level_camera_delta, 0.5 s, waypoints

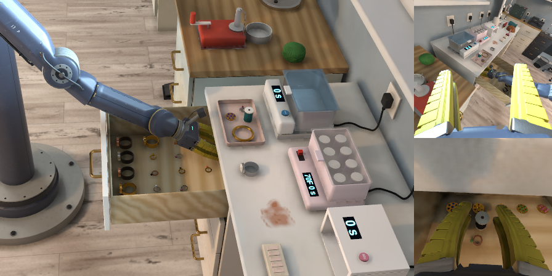R 159 1434 1434, 89 46 4, 5 0 -100, 49. L -2 986 1768, 53 38 -76, -68 -34 -65, 110. Camera 1478, 5 70 72, 100 -8 0

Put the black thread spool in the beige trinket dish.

R502503501500500500474 L500500500500500500501
